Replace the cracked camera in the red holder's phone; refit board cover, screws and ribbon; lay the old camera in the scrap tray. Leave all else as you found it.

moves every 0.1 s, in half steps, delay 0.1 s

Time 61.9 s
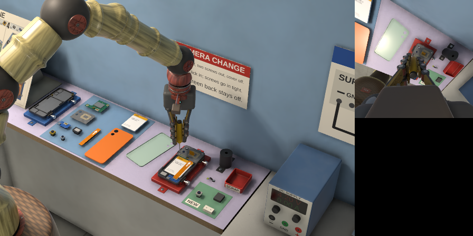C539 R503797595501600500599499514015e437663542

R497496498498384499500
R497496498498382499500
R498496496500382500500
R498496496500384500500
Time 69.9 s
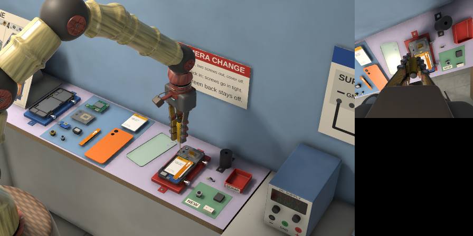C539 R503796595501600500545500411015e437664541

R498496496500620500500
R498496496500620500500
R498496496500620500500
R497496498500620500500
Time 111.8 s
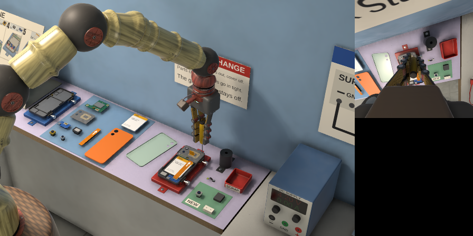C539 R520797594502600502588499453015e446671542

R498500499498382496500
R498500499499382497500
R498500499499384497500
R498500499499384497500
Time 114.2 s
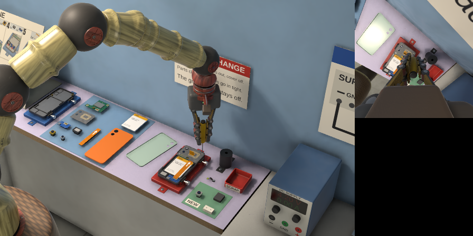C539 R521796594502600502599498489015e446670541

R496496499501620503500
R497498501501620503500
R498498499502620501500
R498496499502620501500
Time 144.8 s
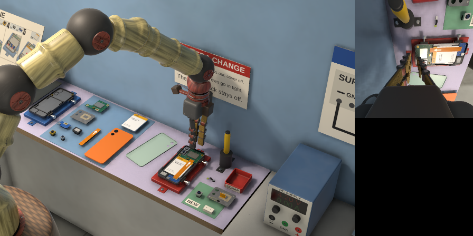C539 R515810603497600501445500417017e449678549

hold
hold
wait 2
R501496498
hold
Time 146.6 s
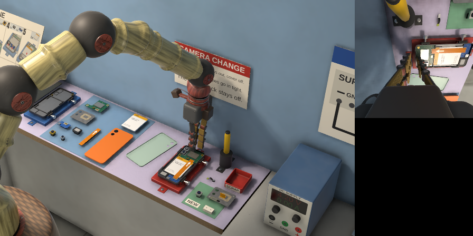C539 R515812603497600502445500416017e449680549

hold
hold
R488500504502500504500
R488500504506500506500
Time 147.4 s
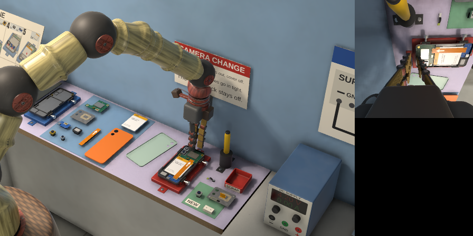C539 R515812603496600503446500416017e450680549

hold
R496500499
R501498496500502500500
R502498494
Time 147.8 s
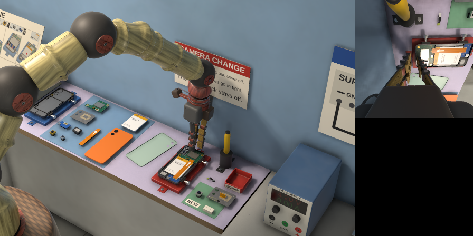C539 R515812603495600503446500416017e450680549

R501496496502500501500
R501490496502492501500
R498484496501480498496
R491482496499460497500
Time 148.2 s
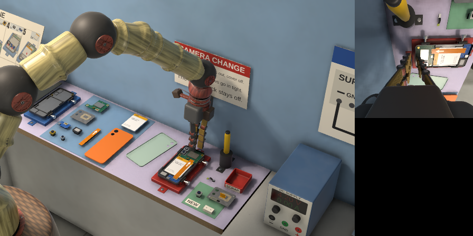C539 R515811603495600503449500414017e450679548

R485486497499438497500
R482492498501426496500
R483494496501424496500
R484494495502424497500
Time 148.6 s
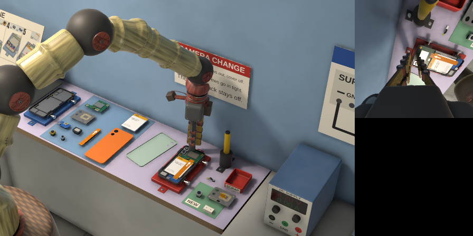C539 R513810602497600501492501400013e447677548

R486494496502424497500
R483496496502424497500
R485494497502428497500
R488494497501442498500
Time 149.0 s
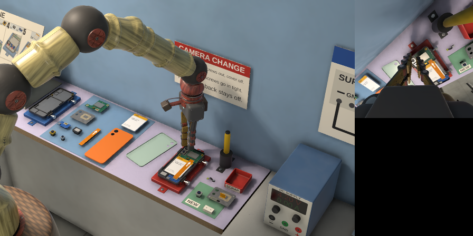C539 R510809601499600502552502414013e445675547

R491496496501460498500
R494496498502480501500
hold
R500496500500500500500
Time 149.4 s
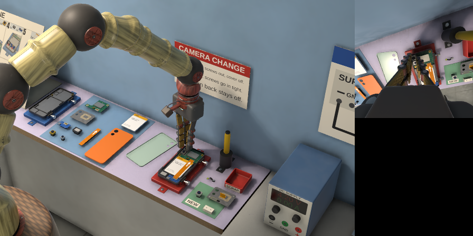C539 R508809601498600502567503426013e445674547

hold
hold
R499502497
R499508497
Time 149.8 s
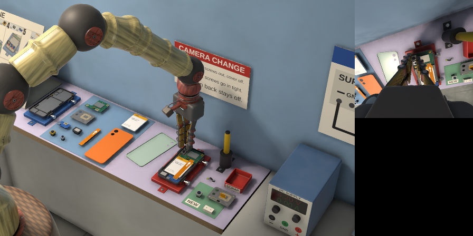C539 R508809601499600502567502426013e445674547

R498508499
R498504499
R498504499
R497506498
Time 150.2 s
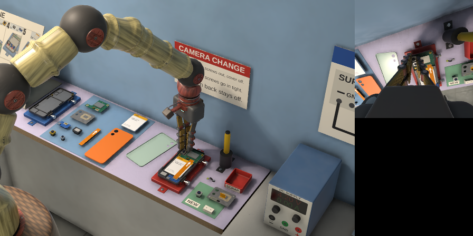C539 R509811601499600502567502426013e445675548

hold
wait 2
R498502499500500500496
hold
hold
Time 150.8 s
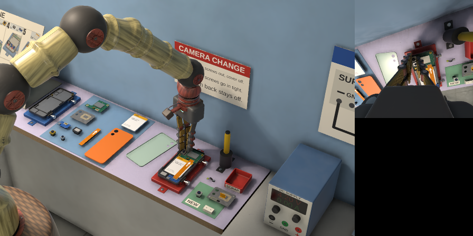C539 R509811601498600502567503426013e445676548

hold
hold
hold
hold
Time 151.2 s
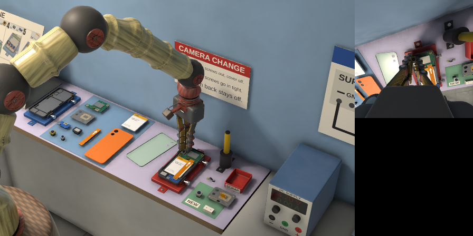C539 R509811601498600502567503426008e445676548

hold
R497498498
R497494498
R497490498
R499484497
R504474493
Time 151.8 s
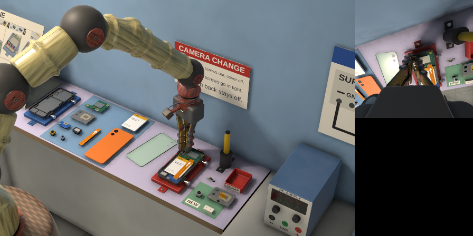C539 R508811601498600502567502426007e445675547

R510470488
R525478476
R539490463
R539498463
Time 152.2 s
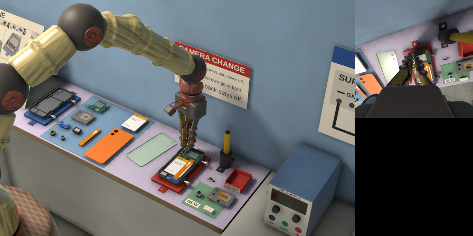C539 R512806598499600502567502426007e447674544

R528498473
R512496486
hold
R497496501
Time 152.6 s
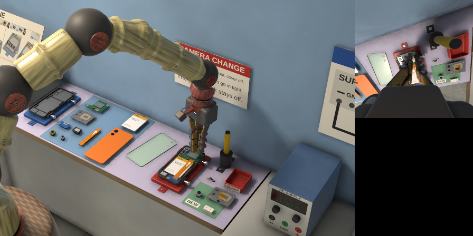C539 R518806593498600502567503425007e449674543

hold
R497498501498500499506
R488500507
R478502515
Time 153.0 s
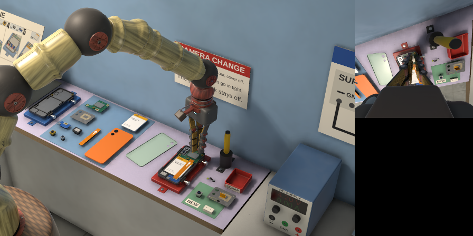C539 R518806593499600501567502425007e448674543

R465504527
R458506535
R462506528501500498500
R473504518
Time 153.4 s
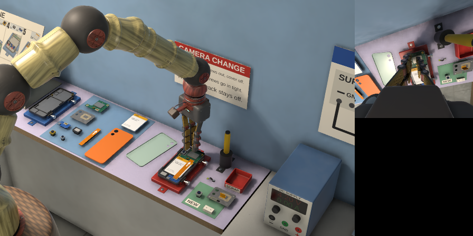C539 R510809600499600501567501425013e445674547

hold
R496496502
hold
hold
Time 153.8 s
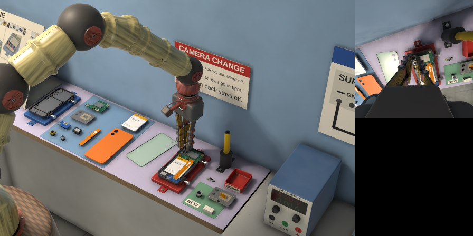C539 R508809601500600502567502425013e444674547

R498502499
R498508499
R498508499
R500504500
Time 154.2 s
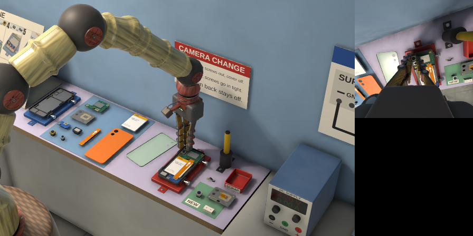C539 R508810601499600502567502425013e445675548

R498502499
R497504498
hold
hold
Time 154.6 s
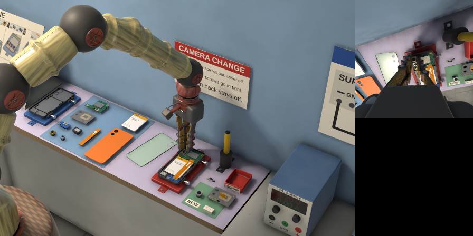C539 R509811602500600502567502425013e445675548

R498498496
R498494496
hold
R497496498
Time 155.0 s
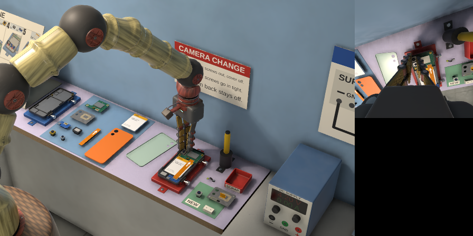C539 R508811601499600502567502425013e445675548

R498500499
R498502499
R498502499
hold
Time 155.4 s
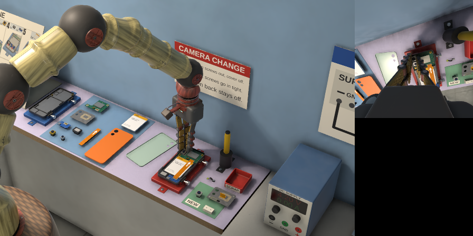C539 R508811601499600502567502425013e445675548

hold
R500498500
R500492500
R500494500
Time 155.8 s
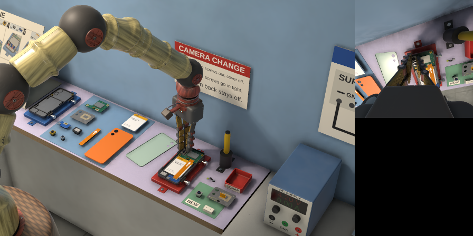C539 R508811601499600502567502425013e445675548

R498498499
R497502498
R498502499
hold
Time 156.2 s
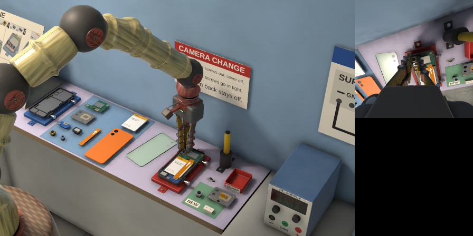C539 R508811601500600502567502425013e445675548

R499502497
hold
hold
R498502499500502500496
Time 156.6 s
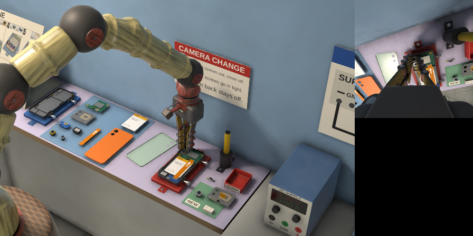C539 R508811601499600502567502425013e445675548

hold
R499502497500500500500
hold
hold
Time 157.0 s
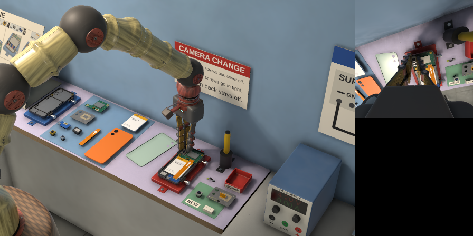C539 R509811601499600502566502425013e445676548

hold
hold
hold
R499502497500500500504
hold
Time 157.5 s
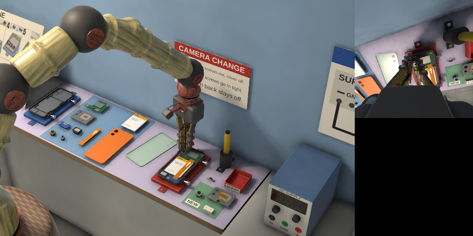C539 R509811602499600502566502425009e445676548

hold
hold
hold
hold
R496500499
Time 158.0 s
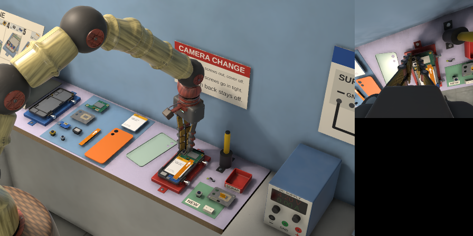C539 R509811601499600502566502425013e446676548

R496494499
hold
hold
R497500498
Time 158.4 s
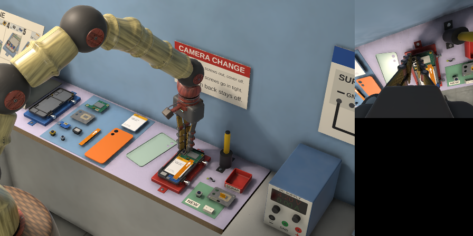C539 R508811601499600502566502425013e445675548

R499502497
R499502497
hold
hold
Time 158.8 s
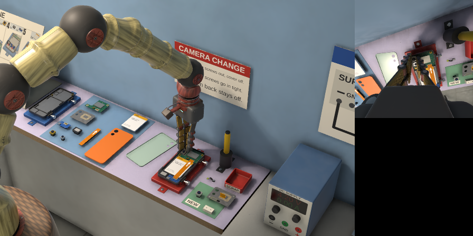C539 R508811601499600502566502425013e445676548

R498502499501500498496
hold
hold
hold
hold
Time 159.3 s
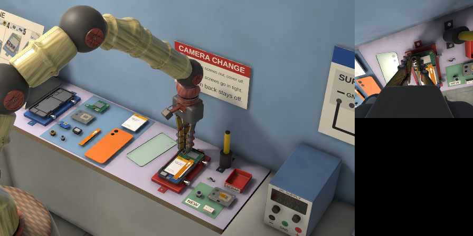C539 R508811601499600502566502425013e445675548

hold
hold
hold
R499498497
R499496497
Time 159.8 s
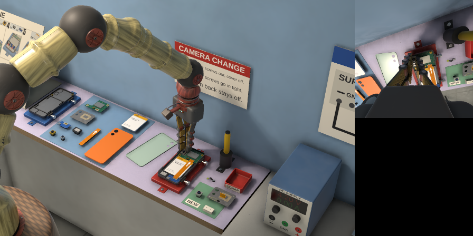C539 R508811601499600502566502425008e445675548

R498490499
R498482499
R503474495
R510472488
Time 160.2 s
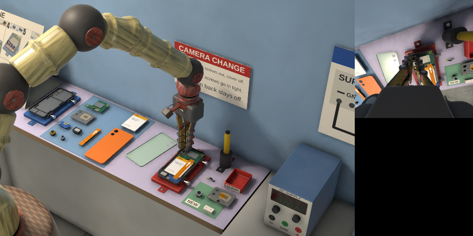C539 R509809601499600502566502425008e444674547

R526478474
R539490463
R538498465
R526498474
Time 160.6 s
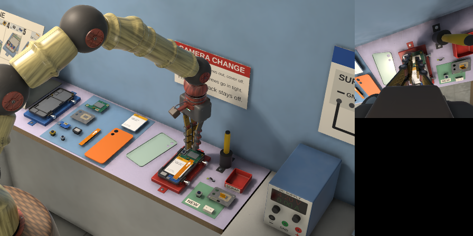C539 R516806595499600502566503425008e447674544

R513496484498500499500
hold
hold
hold
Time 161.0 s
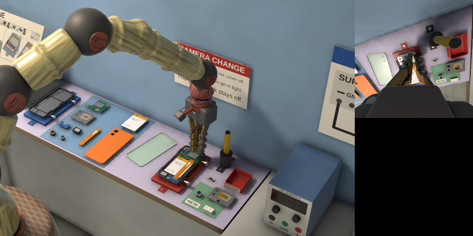C539 R518806593499600502566502425008e448674543

hold
hold
R498498503500514500508
R496498507499530502500
R494500513499548502500
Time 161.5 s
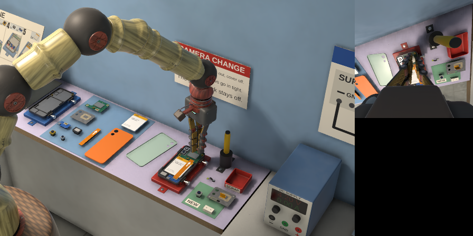C539 R518807594499600502561502421008e448675543

R495502516499564502500
R493504517497572501500
R493504517497574501500
R493502517499574502500
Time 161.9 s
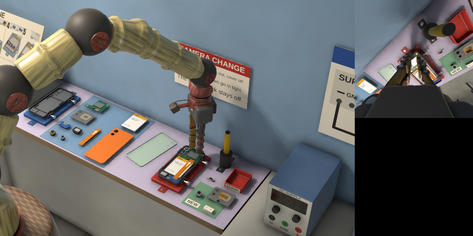C539 R517808598499600500512501401016e449676546

R493502517501574503500
R493502517501574503500
R493502517501570503500
R494500513499554502500
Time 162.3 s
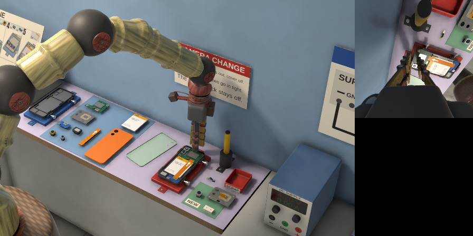C539 R516809601497600501465500406016e449678548

R496500507499536502500
R496500502500518500500
hold
hold
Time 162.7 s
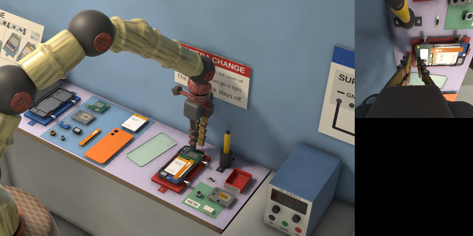C539 R515810603497600502444500417016e449679549

hold
R499502497
R498510499
R498512499
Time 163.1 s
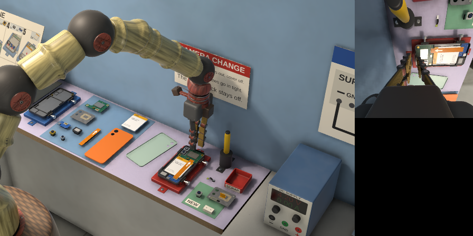C539 R515811603497600502445500417016e449679549

R498508499
R496502499
R494500501
R493500503
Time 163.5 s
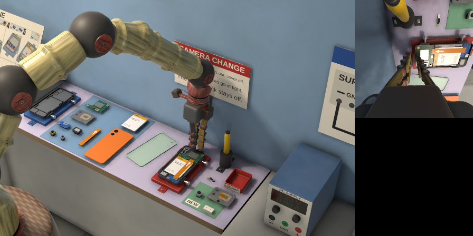C539 R515812603497600502445500417016e450680549

R493500503502500501500
R494500501502500504500
R496500499504500505500
R496500499506500506500
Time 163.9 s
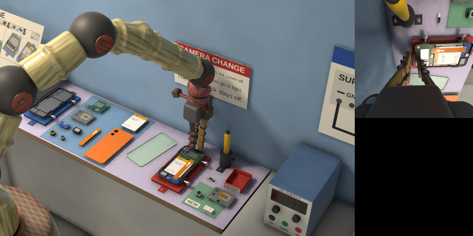C539 R515812603495600503445500417016e450680549

R496500499506500506500
R498500499506500506500
R498500499504500505500
hold
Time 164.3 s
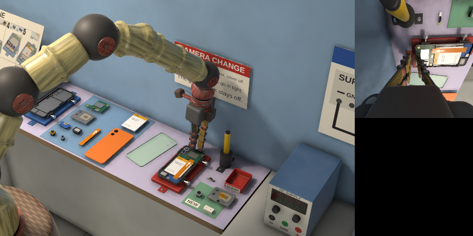C539 R515812603491599506445500417016e452681548

R498500499502500501500
hold
hold
R498496499496500492500
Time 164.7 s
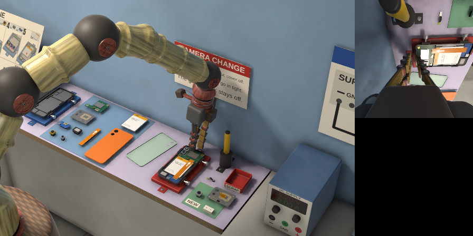C539 R515812603491599506445500417016e452681548

R499494497492500487500
R497496498493500488500
R496500499
R494500501
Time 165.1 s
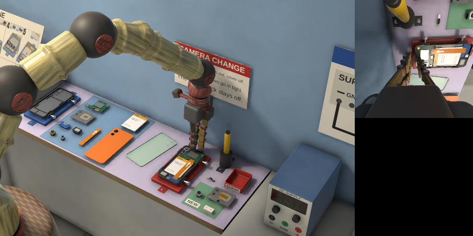C539 R515812603497600502445500417016e450680549

R493500503
R489500505
R487500506
hold
